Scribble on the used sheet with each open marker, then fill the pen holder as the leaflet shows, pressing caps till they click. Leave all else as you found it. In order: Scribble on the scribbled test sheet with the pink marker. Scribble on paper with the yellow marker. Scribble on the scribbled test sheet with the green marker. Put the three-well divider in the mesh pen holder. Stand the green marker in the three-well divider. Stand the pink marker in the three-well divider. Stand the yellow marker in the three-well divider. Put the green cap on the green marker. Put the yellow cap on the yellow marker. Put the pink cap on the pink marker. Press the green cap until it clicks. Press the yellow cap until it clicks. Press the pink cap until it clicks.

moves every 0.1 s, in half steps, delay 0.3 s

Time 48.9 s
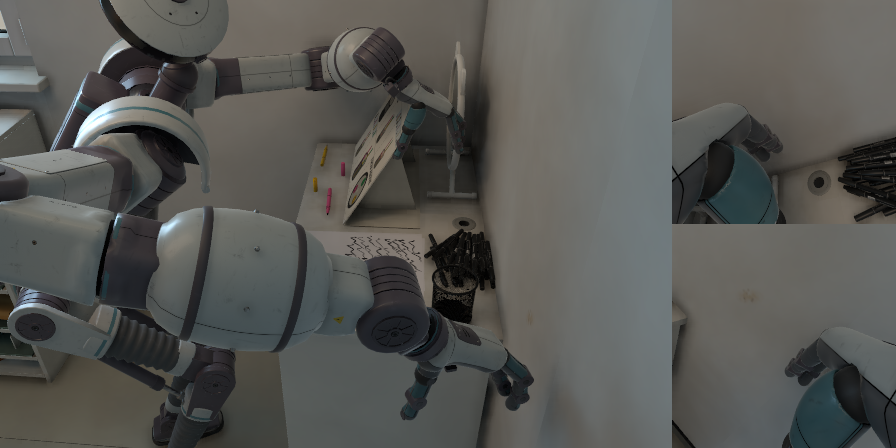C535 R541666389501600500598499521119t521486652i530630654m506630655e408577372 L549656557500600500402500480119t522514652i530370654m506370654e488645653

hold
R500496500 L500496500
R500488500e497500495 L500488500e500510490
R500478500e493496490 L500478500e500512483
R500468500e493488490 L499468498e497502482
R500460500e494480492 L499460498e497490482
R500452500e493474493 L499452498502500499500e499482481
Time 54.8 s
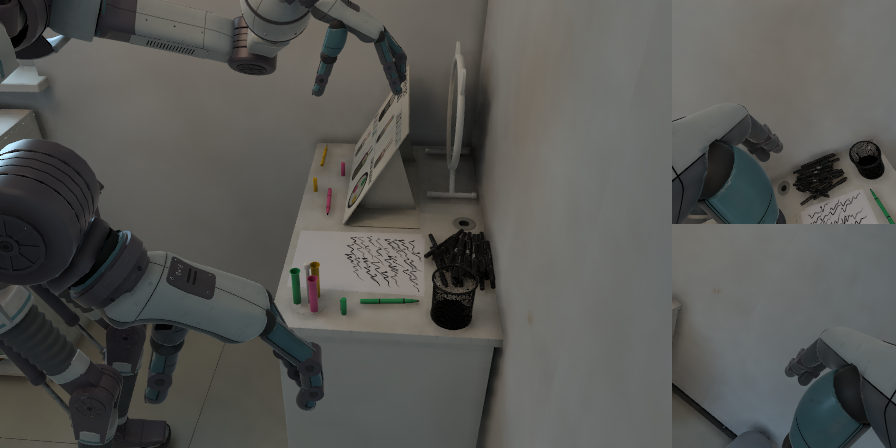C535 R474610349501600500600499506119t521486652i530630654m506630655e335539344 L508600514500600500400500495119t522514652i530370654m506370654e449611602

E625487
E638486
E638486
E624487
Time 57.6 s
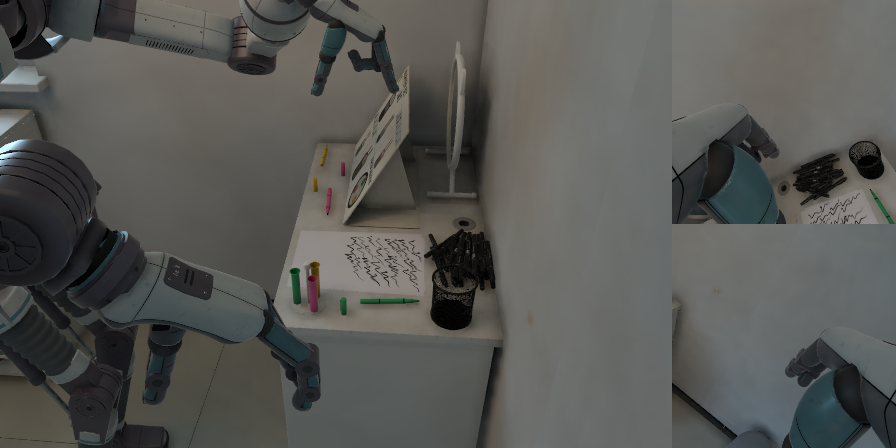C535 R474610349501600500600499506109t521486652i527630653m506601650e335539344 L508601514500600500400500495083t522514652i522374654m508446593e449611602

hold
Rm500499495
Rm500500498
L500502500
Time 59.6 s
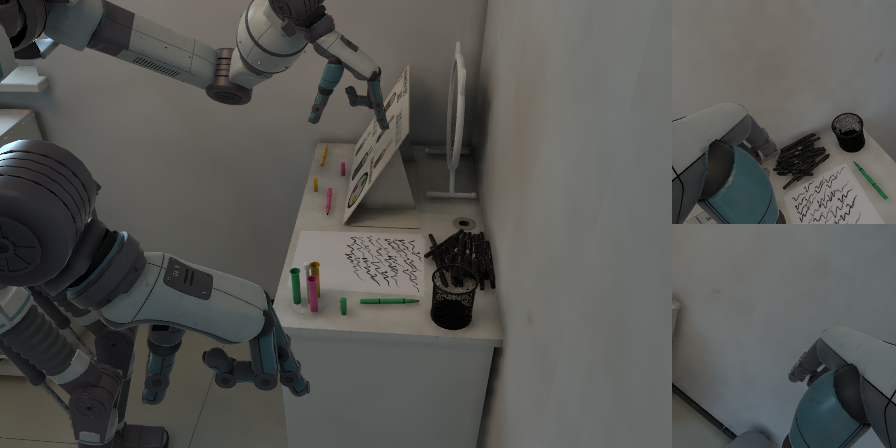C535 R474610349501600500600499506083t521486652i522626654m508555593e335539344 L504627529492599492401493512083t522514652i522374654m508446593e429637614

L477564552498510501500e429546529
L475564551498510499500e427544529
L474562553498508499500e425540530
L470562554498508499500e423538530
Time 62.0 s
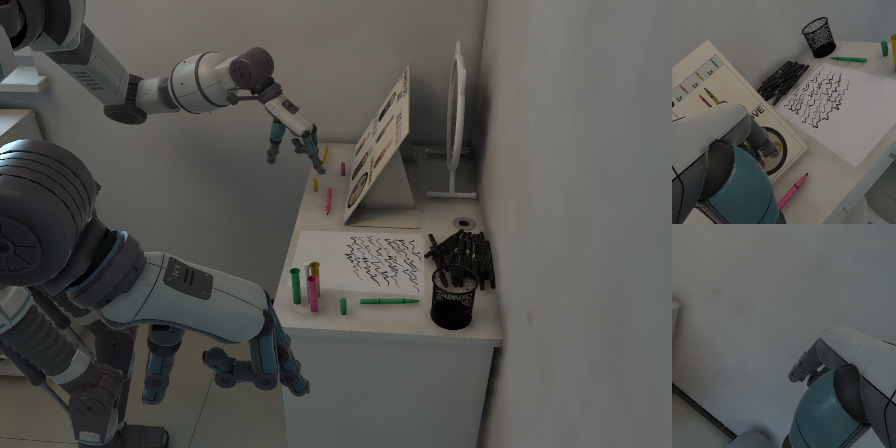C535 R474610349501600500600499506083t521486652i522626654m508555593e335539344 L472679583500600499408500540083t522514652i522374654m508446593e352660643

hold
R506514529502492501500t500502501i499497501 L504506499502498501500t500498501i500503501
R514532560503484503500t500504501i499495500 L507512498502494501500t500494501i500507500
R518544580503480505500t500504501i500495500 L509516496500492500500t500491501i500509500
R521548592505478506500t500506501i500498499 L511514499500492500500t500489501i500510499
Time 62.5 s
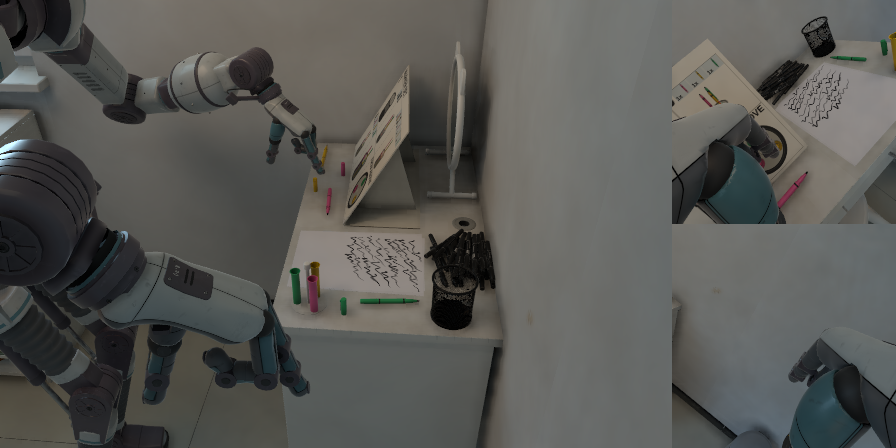C535 R474610350501600500600499506083t521486652i522625654m508555593e336540343 L472679583500600500408500539083t522514652i522375654m508446593e352660642

R521550593505476506500t500506501 L509514498500494500500t500489501i500509500
R521548593505476504500i500504498 L507516496501494498500i500510500
R521548593505476504500i500505498 L507516496501492498500t499496499i499511496
R518550595507476504500t500501499i500505498 L507514498500492500500t499494499i500511490
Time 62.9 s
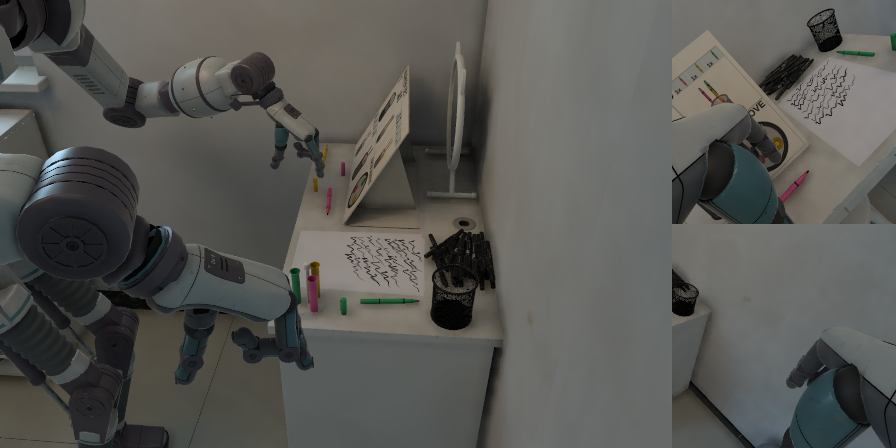C535 R478620368497600502598503522073t521491653i522615657m508555593e345548341 L474682582499600500406499534066t522502655i522387654m508446593e353663640

R520550595507476504500t500502500i500510498 L507514498500492500500t500491499i502510485
R520548595505476506500t500503500 L509516498500494500500t501492498i503509485
R520550595505476506500t500504500 L509516496500494500500t501491494i503509491
R523548594505476504500 L509514498501492498500t502490486i502509496
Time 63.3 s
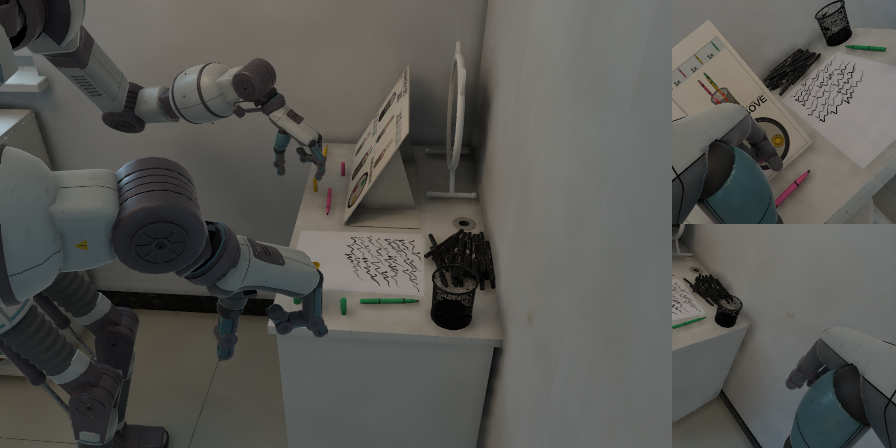C535 R482632392493600506591504542068t522497654i522616657m508555593e358562339 L476686582500600500404500528048t521493653i523404645m508446593e353665637

R521550593505476504500t500503499 L507514498501492498500t502489482i501509499
R521550593505476506500t500503499 L507516498500492500500t501490486
R520548595505476506500t500504500e575580530 L507516498500492500500t500491493i500505500
R520548595505476504500t500506500e572572533 L509514498500494500500t500491498
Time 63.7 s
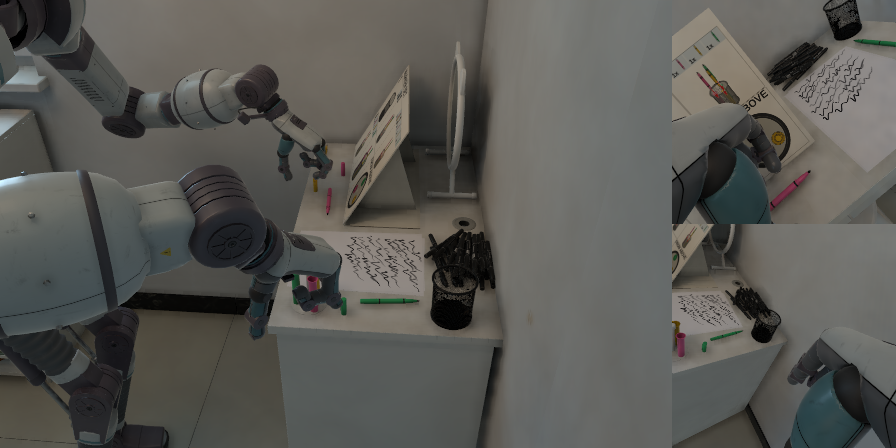C535 R487643413488599507581506558067t522501654i522622655m508555593e373581342 L477689581500600500403500523028t524479640i526415635m508446593e353667633

R520548595505478504500t500506500e570572539 L509514498500494500500t500493499
R520550595505478504500e572572546 L507516498501492498500t500496500i500501500
R523548594505476504500t500505500 L507514496501492498500t500498500
R520550595505476504500t500504499 L507516496500494500500t500497500
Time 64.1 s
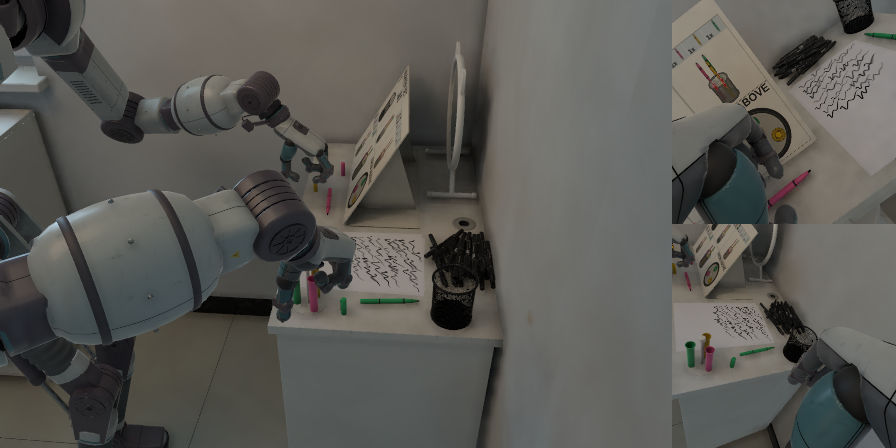C535 R491652431483598508571507571062t522506653i522622655m508555593e389598349 L479692581500600500402500518016t524469633i526419635m508446593e353669630

R520550595505476506500t500504497 L509514498500494500500t500501500i500501500
R520550595505476506500t500504495 L509514498500492500500t501498499i501504499m500500499
R520548595505476504500t500504493 L507516498500492500500t500499500i500501500m501500500
R520548595505476504500t500503495e564546573 L507516498501492498500i500501499
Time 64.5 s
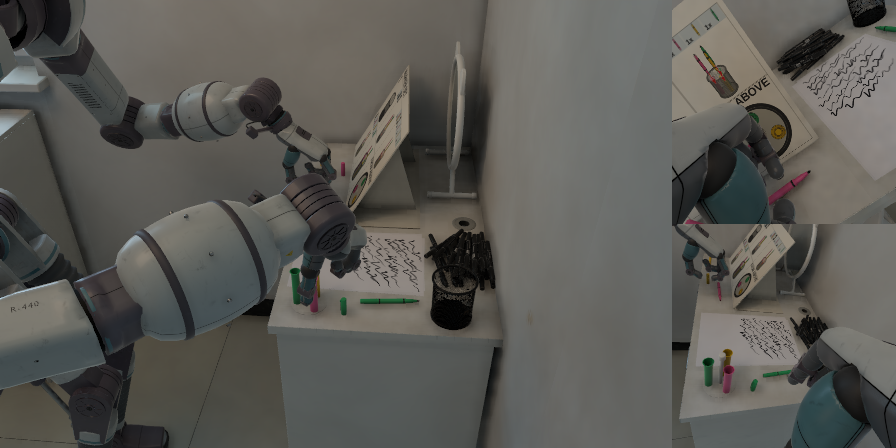C535 R495663452478597508557506582056t522512653i522622655m508555593e405613362 L481695580500600500401500513012t524465633i526420635m508446593e354671627

R520548595505478504500t500500499e563540577 L507514498501492498500t500499500i500498500m500500501
R520548595503478503500t501503495 L507512498500494500500
R520550595503476503500t502506490 L504508499t500499500
R520550595505476504500t502506490 L502504501
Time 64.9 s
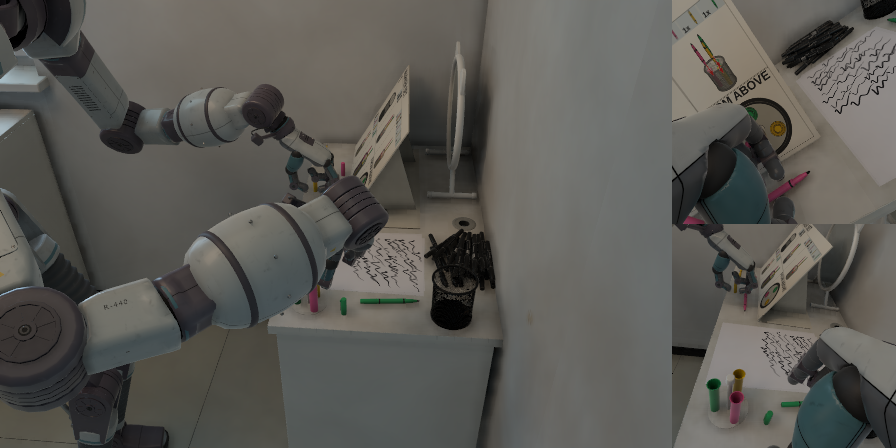C535 R500675476472596507538504592051t522517646i522622655m508555593e419624378 L483699580500600500400500506010t524464633i526422635m509446593e354674623

R520548595505476504500t501506492
R519548593503478503500t500507496 L500500500
R515538577504482501500t500506498e541514581
R511526555502486501500t500505499
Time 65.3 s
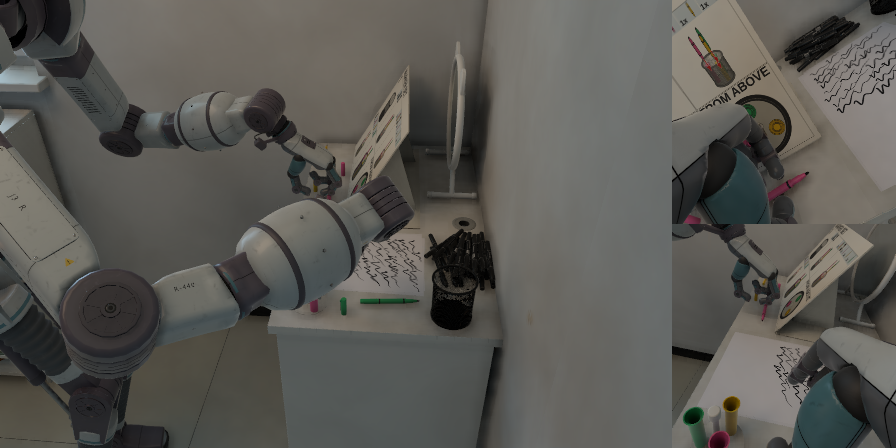C535 R504685494468595505522502597045t524523636i522622655m508555593e432633399 L483700579500600500400500505010t524464633i526420635m508446593e354674622

R507514527t500504500
Rt500505500
Rt500505500
Rt500505500
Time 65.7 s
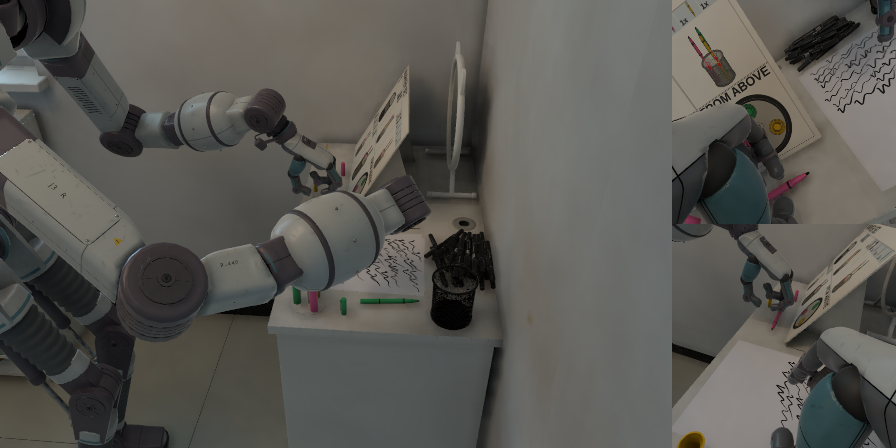C535 R507693509465594503510500600038t524530633i522622655m508555593e439635413 L483700580500600500400500505010t524463633i526420635m508446593e354674622

Rt500504500
Rt500503500
Rt500502500
Rt500502500
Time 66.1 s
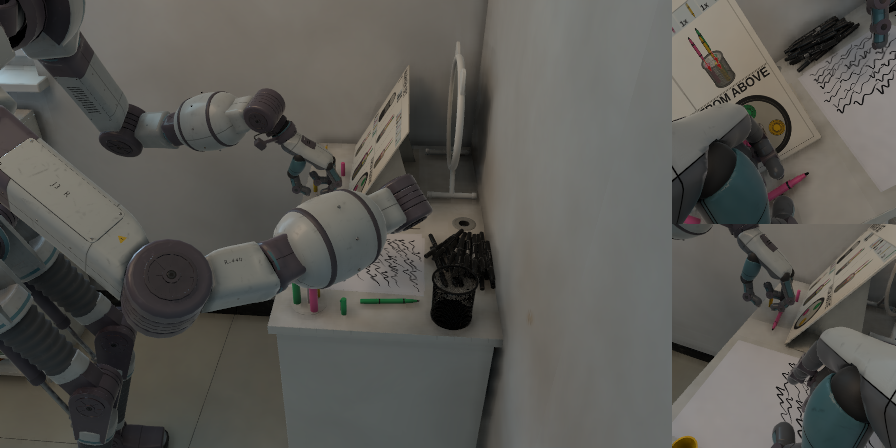C535 R507693509466594503510500600033t524535634i522622655m508555593e438635413 L483700579500600500400500505010t524463633i526420635m508446593e354674622

Rt500502500
Rt500504500
Rt500505499
Rt500506499
Rt500506500
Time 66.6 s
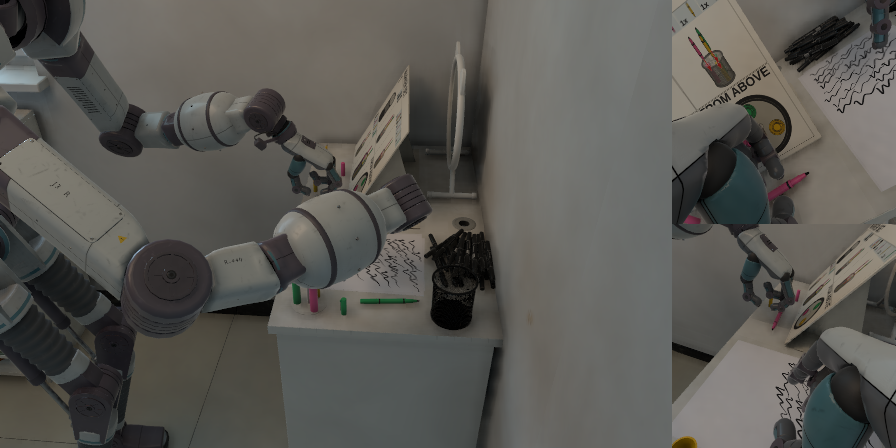C535 R507693509466594503510500600029t524539634i522622655m508555593e438635413 L483700579500600500400500505010t524463633i526420635m508446593e354674622

Rt500506500
Rt500506500
Rt500502499i500499500
Rt501506496i500489502m500500497
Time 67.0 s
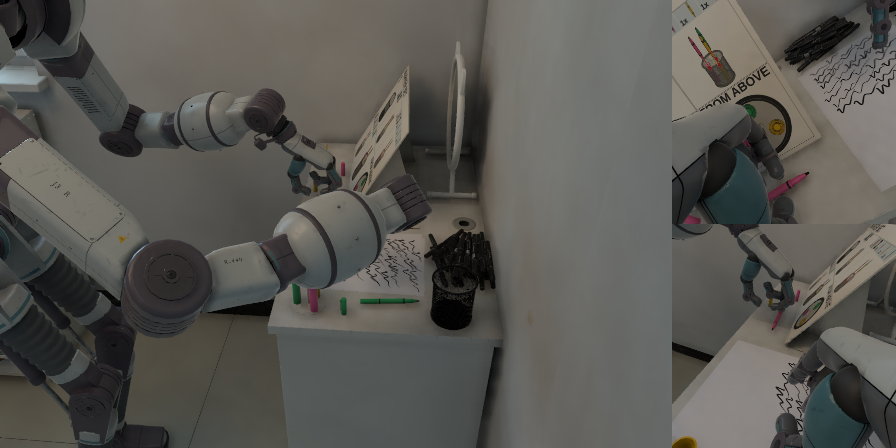C535 R507693509466594503510500600022t524546633i522622655m508555593e438635413 L483700579500600500400500505010t524463633i526420635m508446593e354674622

Rt500502500i500500499m500499500
Rt500500501i500503498m500500501
Ri499508497
Rt500498501i500506498
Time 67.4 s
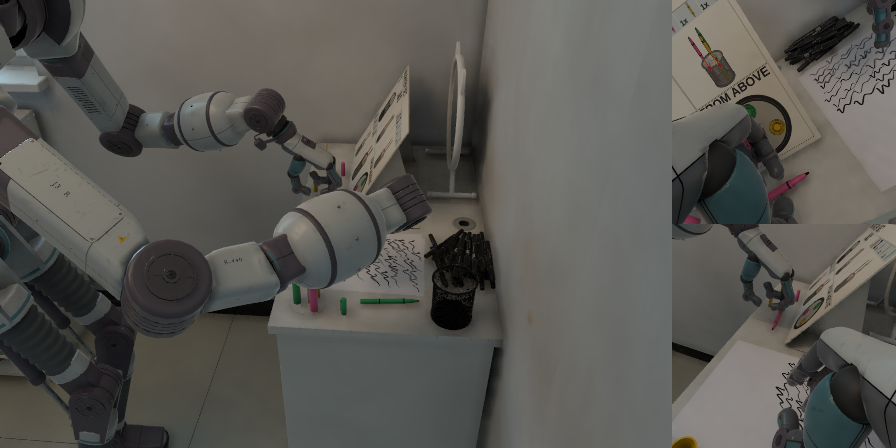C535 R507693509466594503510500600010t525552631i522611657m508554591e438635413 L483700579500600500400500505010t524463633i526420635m508446593e354674622

Rt500495501i500506498
Rt500496500i500506497
Rt500499500i500510498
hold
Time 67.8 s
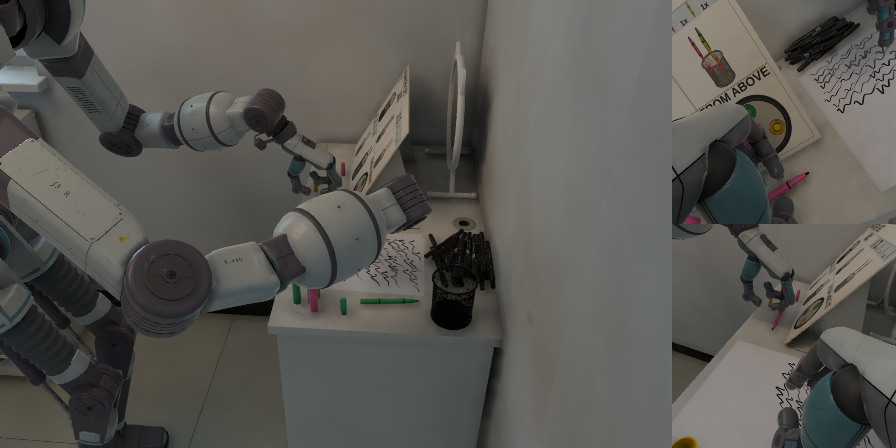C535 R507693509466594503510500600015t524549633i522614657m508555593e438635413 L483700579500600500400500505010t524463633i526420635m508446593e354674622

Rt500502500i500505499
Rt500502500
hold
hold
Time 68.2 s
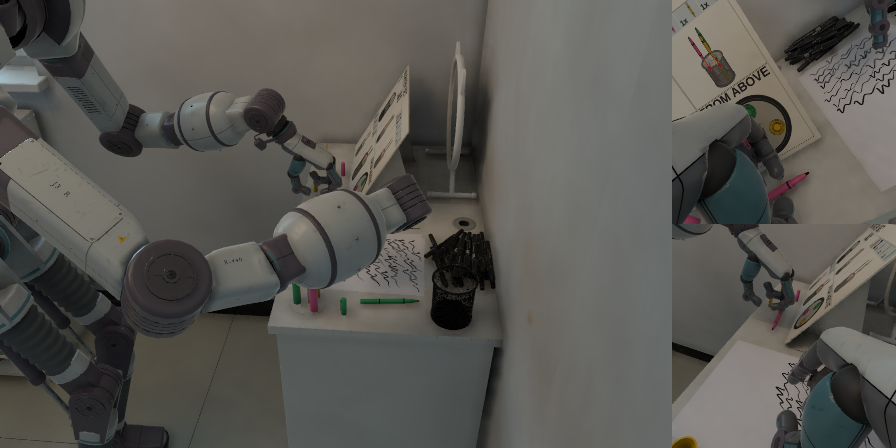C535 R507693509466594503510500600020t524548633i522623655m508555593e438635413 L483700579500600500400500505010t524463633i526420635m508446593e354674622

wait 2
Rt500499500
Rt500497499i500496501m500500499
Rt501503496i500484503m500500496
Rt502510492i501473503
Rt502512493i501474502m500500496
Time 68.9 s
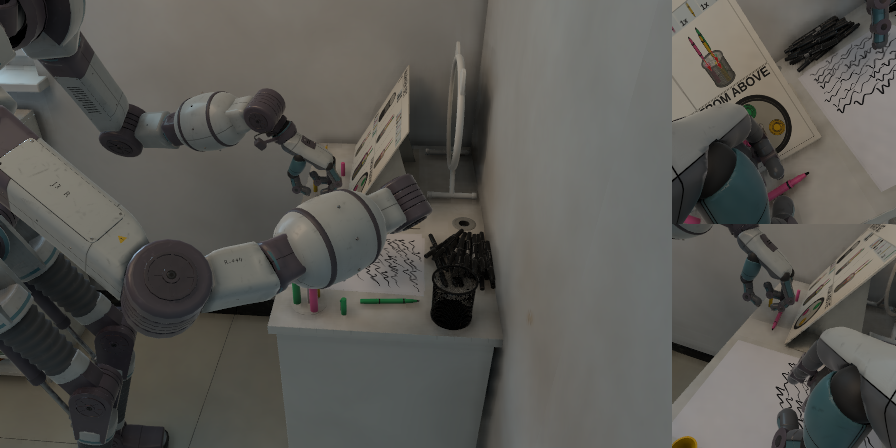C535 R507693509466594503510500600019t524549633i522622655m508555593e438635413 L483700579500600500400500505010t524463633i526420635m508446593e354674622

Ri501485500m500500496
Rt500503499i500496499m500500496
Rm500500496
Rt500500501i500503499m500500496
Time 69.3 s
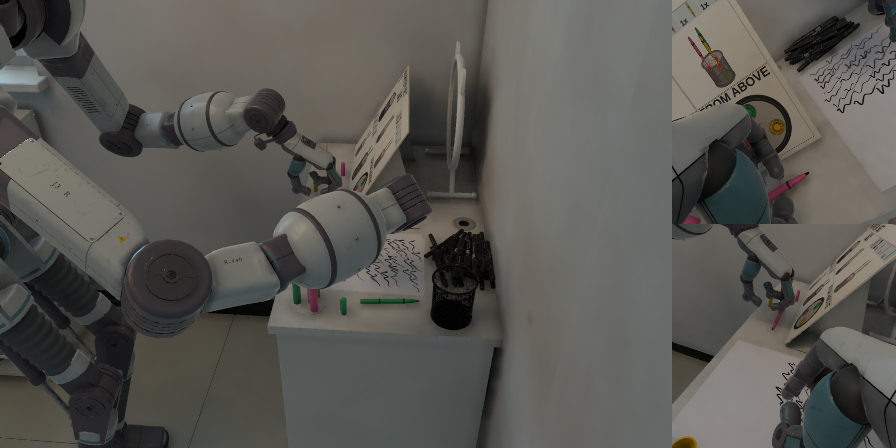C535 R507693509466594503510500600000t526558626i523589659m508555589e438635413 L483700579500600500400500505010t524463633i526420635m508446593e354674622

Rt500501501i500504499m500500496
Rt500502500i500504498m500500496
Rt498490507i497541496m500499507
Rt498491507i498536496m500500511
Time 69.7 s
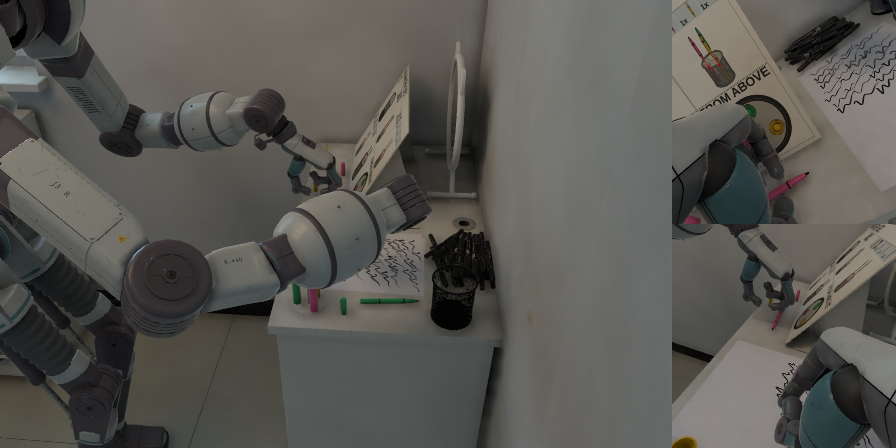C535 R507693509466594503510500600000t526560626i524582658m508555583e438635413 L483700579500600500400500505010t524463633i526420635m508446593e354674622

Ri498525497
Ri500503498
Ri500497499
Ri500497500
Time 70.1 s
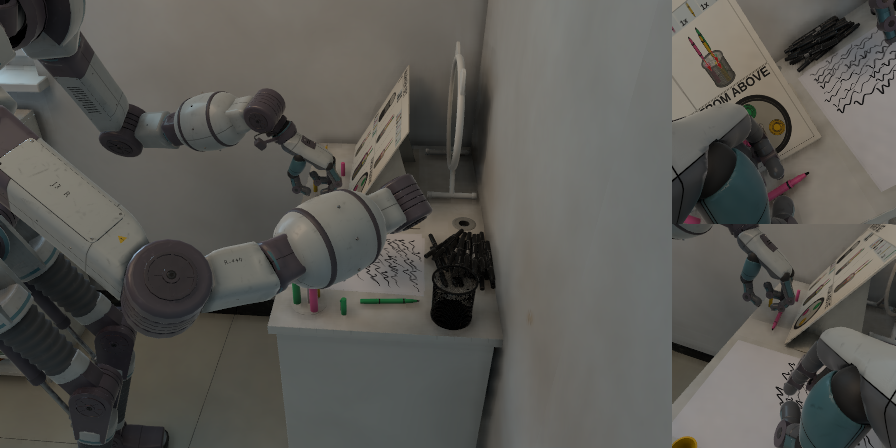C535 R507693509466594503510501600013t524552633i521618655m509554591e438635413 L483700579500600500400500505010t524463633i526420635m508446593e354674622

Rt500496500i500495500
Rt500488500i500494500
Rt500475500i500496500
Ri500495500
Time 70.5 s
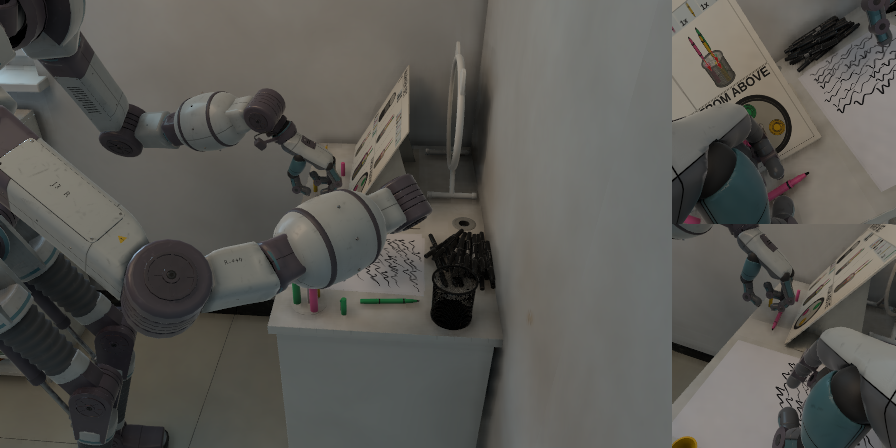C535 R507693509466594503510500600013t524551633i521614655m508555592e438635413 L483700579500600500400500505010t524463633i526420635m508446593e354674622

Ri500495500
Rt500496500i500495500
Ri500495496
Ri500495493
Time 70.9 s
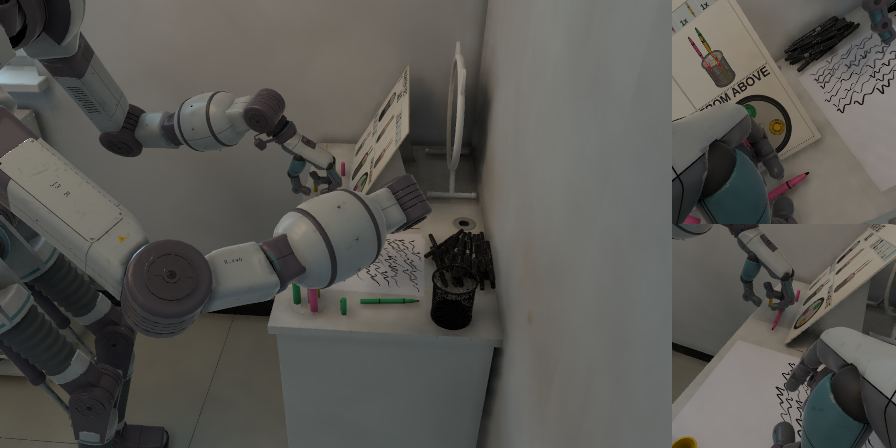C535 R507693509466594503510500600033t524528633i521608655m508555592e438635413 L483700579500600500400500505010t524463633i526420635m508446593e354674622

Ri501496492
Ri501496492
Ri502496492
Rt500495503i502496492
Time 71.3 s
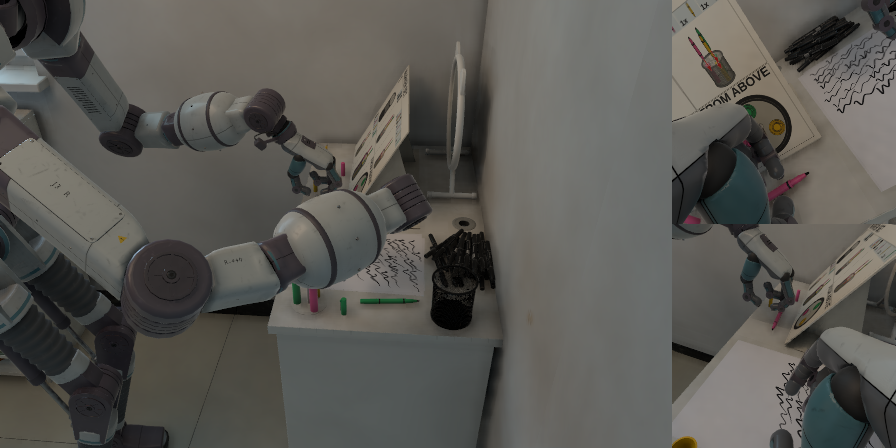C535 R507693509466594503510500600030t524527633i522599648m508555592e438635413 L483700579500600500400500505010t524463633i526420635m508446593e354674622

Ri502496492
Ri501496495
Ri500495498
Ri500496500
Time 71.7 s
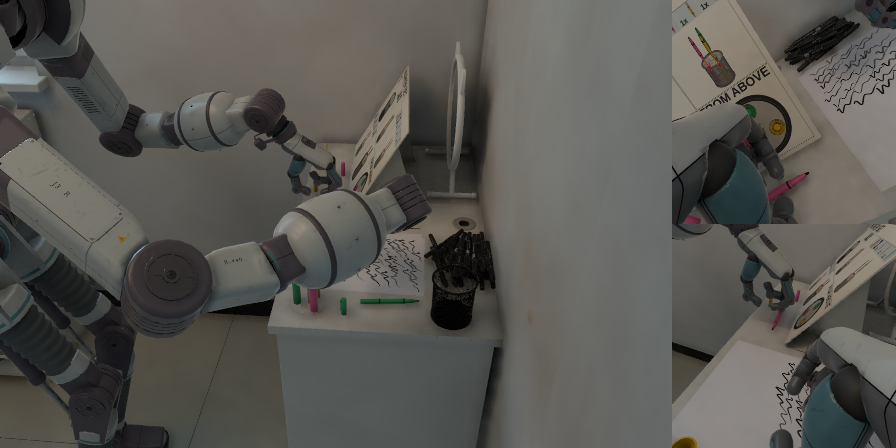C535 R507693509466594503510500600030t524524635i524594639m508555592e438635413 L483700579500600500400500505010t524463633i526420635m508446593e354674622

Ri501495500
Ri501495500
Ri501495500
Ri500495500
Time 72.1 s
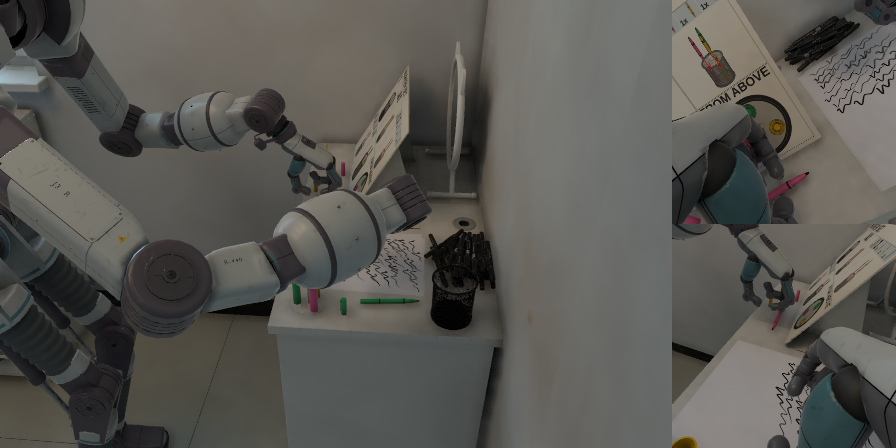C535 R507693509466594503510500600030t524522636i525589635m508555592e438635413 L483700579500600500400500505010t524463633i526420635m508446593e354674622

Ri500495500
Ri500495500
Ri501495500
Ri501495500
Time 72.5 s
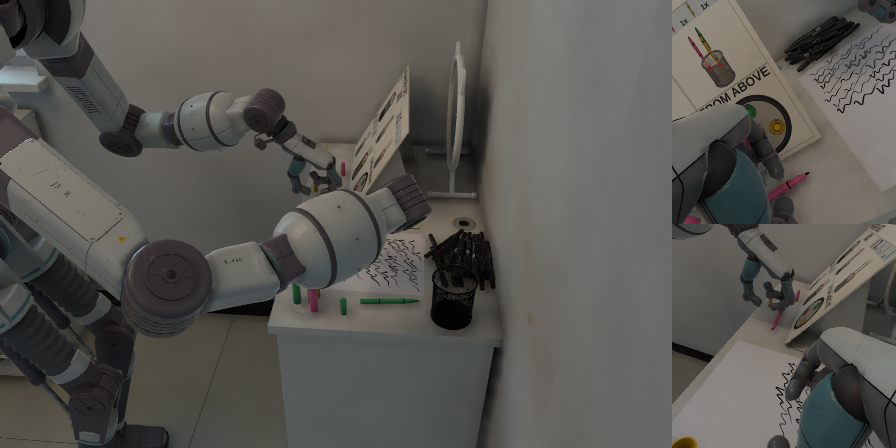C535 R507693509466594503510500600026t524522636i526582635m509555592e438635413 L483700579500600500400500505010t524463633i526420635m508446593e354674622

Ri501495500
Ri500495500
Ri500495500
Ri500495500
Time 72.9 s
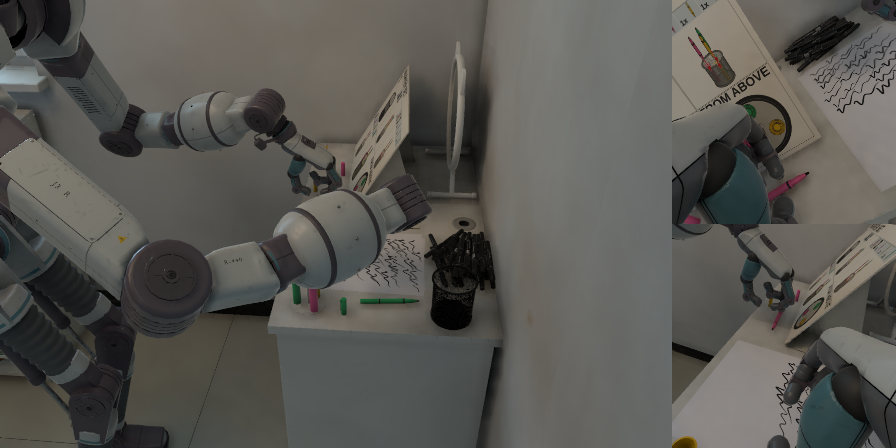C535 R507693509466594503510500600023t524522636i527576635m509555592e438635413 L483700579500600500400500505010t524463633i526420635m508446593e354674622

Ri501495500
Ri501495500
Rt500504498i501497499
Rt500512495i501492495m500499497
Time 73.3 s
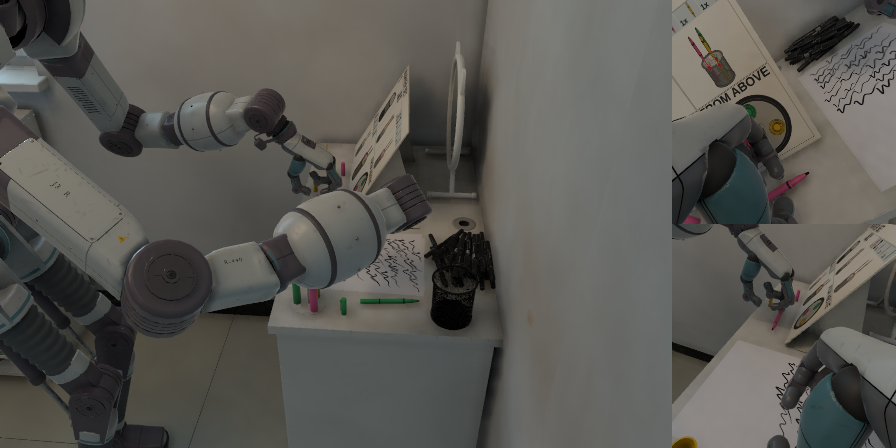C535 R507693509466594503510500600020t524522636i527570636m509555592e438635413 L483700579500600500400500505010t524463633i526420635m508446593e354674622

Rt500503497i500498500m500500501
Rt500502499m500500501
Rt500502500
Rt500505500
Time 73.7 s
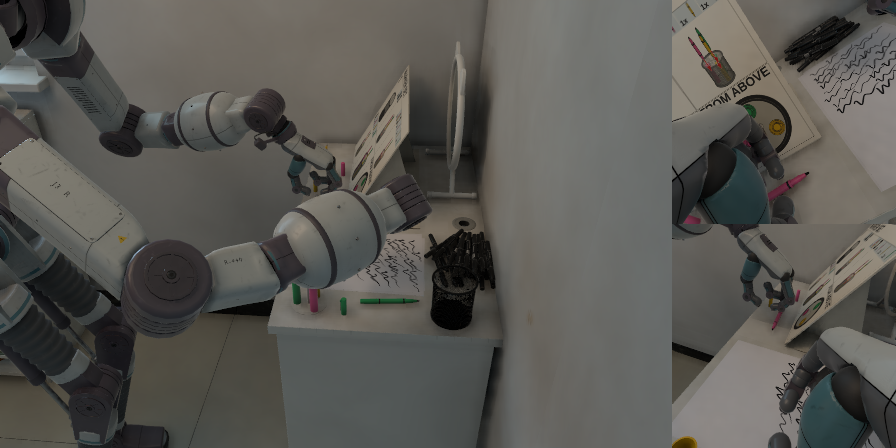C535 R507693509466594503510500600008t524530633i528563633m509554591e438635413 L483700579500600500400500505010t524463633i526420635m508446593e354674622

Rt500505500
Rt500505500
Rt500505500
Rt500505500
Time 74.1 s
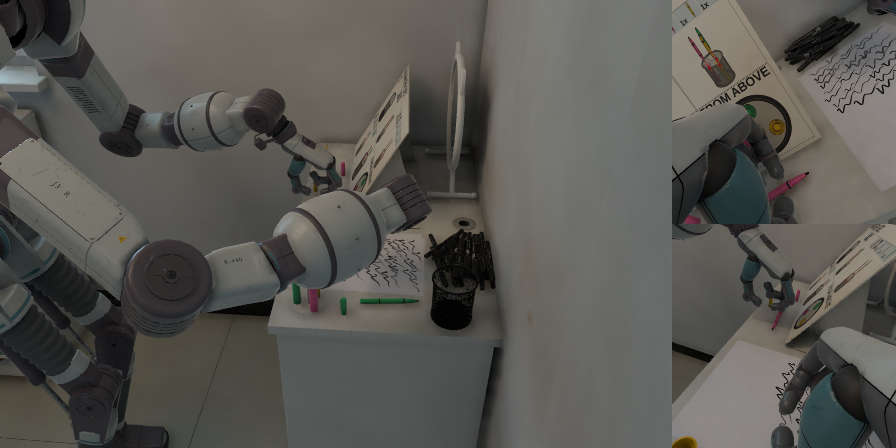C535 R507693509466594503510500600007t524532633i528565635m509555593e438635413 L483700579500600500400500505010t524463633i526420635m508446593e354674622

Rt500506500
Rt500507500 L505504504
Rt500507500 L516516511
Rt500506500 L524528517500498500500
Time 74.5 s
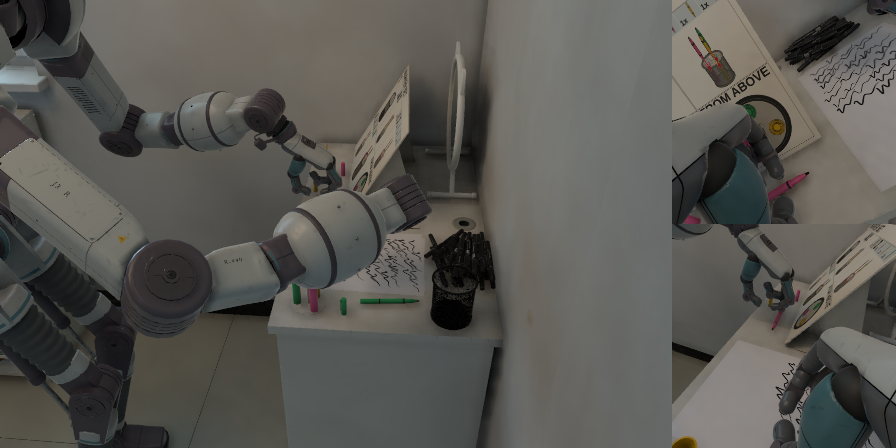C535 R507693509466594503510500600002t525538633i528565635m509555593e438635413 L483700579500600500400500505010t524463633i526420635m508446593e354674622

Rt500505500 L527534520
Rt500505500 L525534520
Rt500505500 L515532513501500498500
Rt500504498i501496498m500500499 L507528504
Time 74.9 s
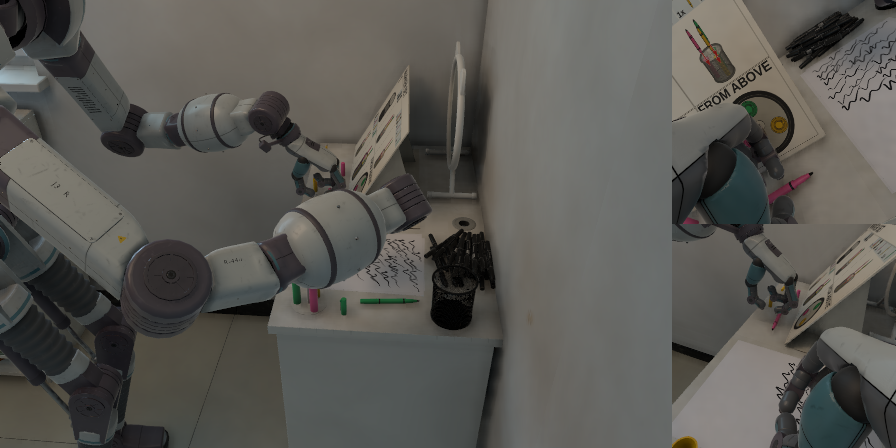C535 R507693509466594503510501600000t525546634i528565636m509555593e438635413 L488705583499600500400499504010t524463633i526420635m508446593e356674622

Ri500497498m500499496 L502524501
Rt500501498 L500518500
Ri500498499m500500496 L498510499
Rm500500496 L498506499i499500501
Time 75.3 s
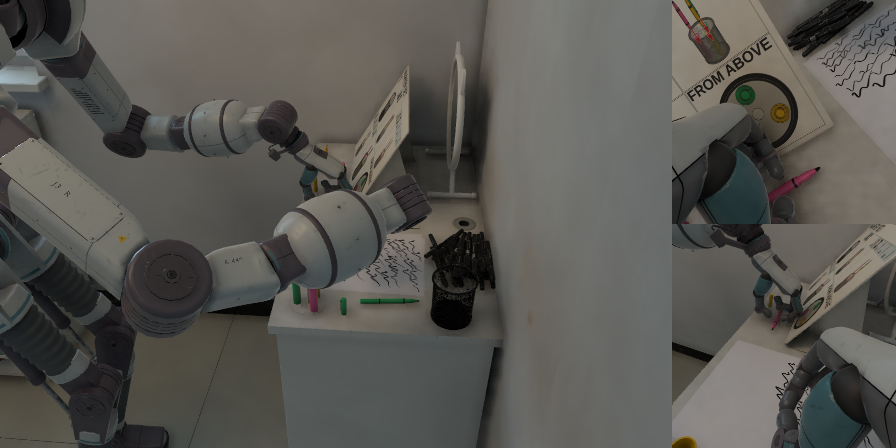C535 R507693509466594503510501600000t524549633i528565635m509554591e438635413 L490712584500600500400500504010t524463633i526420635m508446593e356674621

hold
Ri500499499m500500498
Lt500498500i500502501
Lt500495500i500504501
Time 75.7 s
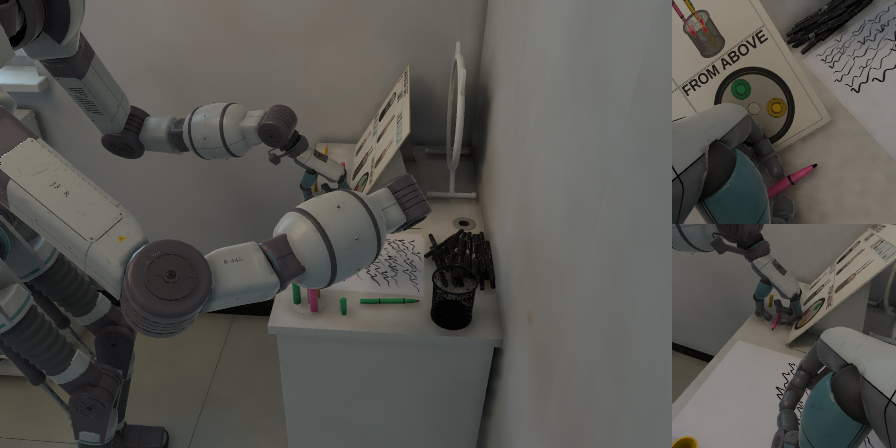C535 R507693509466594503510500600000t524548633i528565635m509554586e438635413 L490712584501600500400501504010t524463633i526421635m508446593e356675621

Rt500501499
Li500504501
Lt500498500i500504501
Lt500498500i500504501
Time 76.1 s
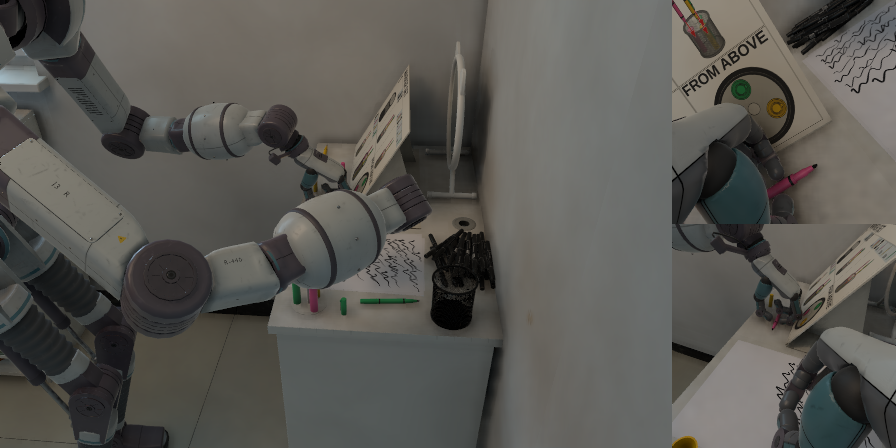C535 R507693509466594503510500600000t524548633i528565635m509554586e438635413 L490712584501600500400501504004t524460633i526424635m508446593e356675621

Lt500497500i500504501
Lt500496500i500504501
Lt500496500i500504501
Lt500500499i500501500m500500499
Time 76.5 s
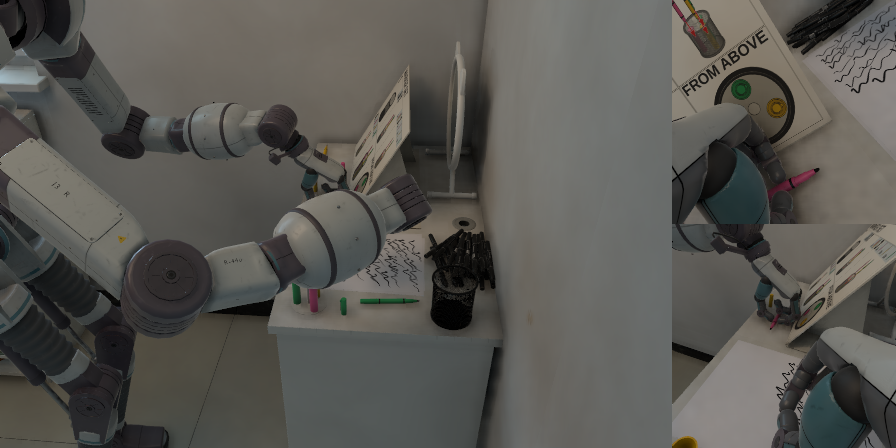C535 R507693509466594503510500600000t524548633i528565635m509554586e438635413 L490712584501600500400501504000t524457633i527428635m508446593e356675621

Lt501498498i501502499m500500496
Rt500502500i500498500
Lt501496498i501503499m500500496
Li500503499m500500496
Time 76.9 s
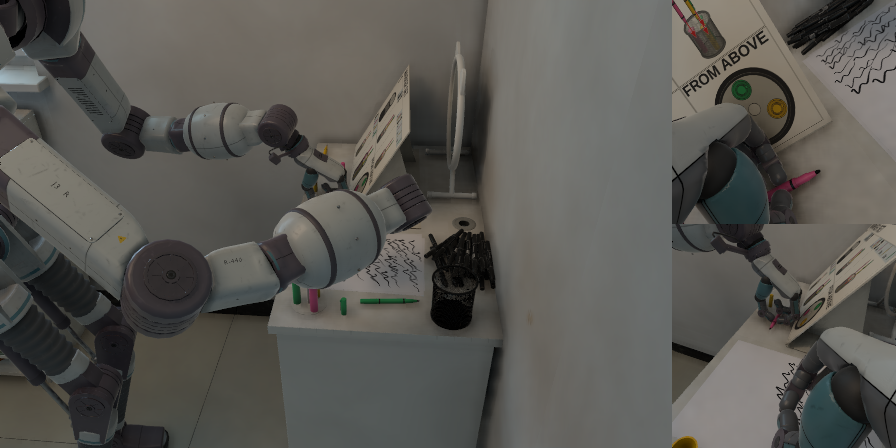C535 R507693509466594503510500600000t524548633i528565635m509554586e438635413 L490712584501600500400501504000t524457633i527430635m508446592e356675621

Lm500500496
Lm500500496
hold
R500510500 L500502500m500500496
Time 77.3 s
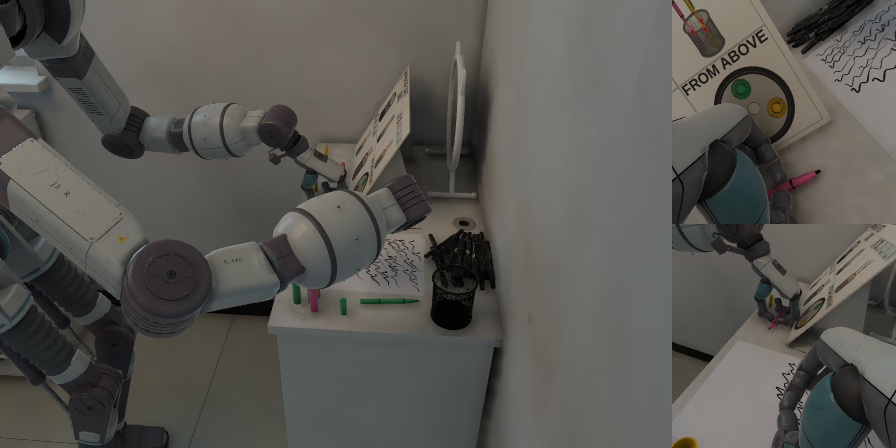C535 R507693509466594503510500600000t524548633i528565636m509554586e438635413 L490712584501600500400501504000t524456633i527430634m508446586e356675621

R500532500502500501500 L500494500
R500552500 L500484500
R500566500 L502472501m500499498
R500564500 L502462492502500501500
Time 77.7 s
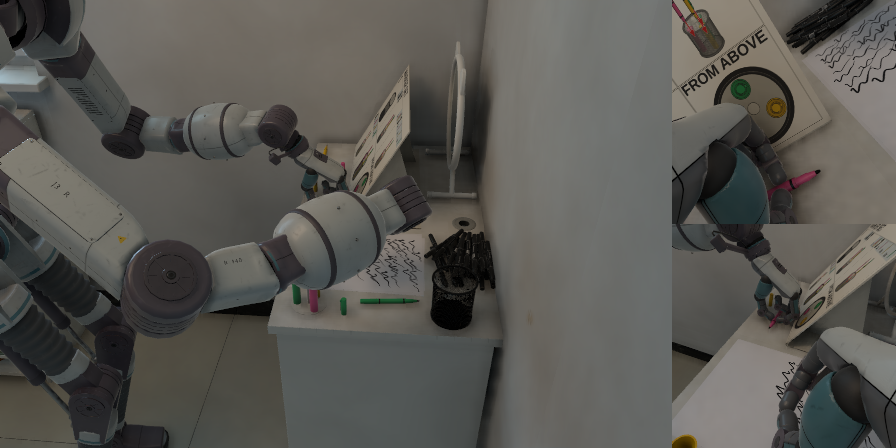C535 R507696509466594503510500600000t524548633i528565636m509554586e438636414 L490712584500600500400500504000t524456633i527430635m508446582e356675621

R498554499 L506452473508500500500
R500538500i500499499 L511448447517500499500
R501524498 L516452421528500498500
R498516499 L520464404532500497500
